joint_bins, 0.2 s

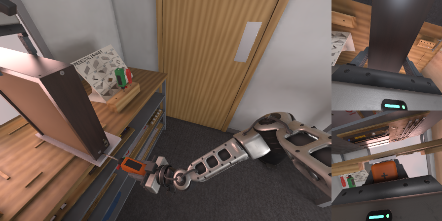R joints 65 21 -125 103 -46 -35 -64, 359 87 34, 42 82 -39, -89 46 0, 42. L joints 127 42 -120 58 -67 100 74, 524 377 400, 2 3 -100, -89 46 0, 87. Torso joints 479. Base. Camera 122 -10 540, 75 -7 -66, -10 -99 0

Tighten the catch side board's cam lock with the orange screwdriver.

128 125 129 125 131 129 128 74 127 127 128 126 128 129 127 153 128 128 128 128
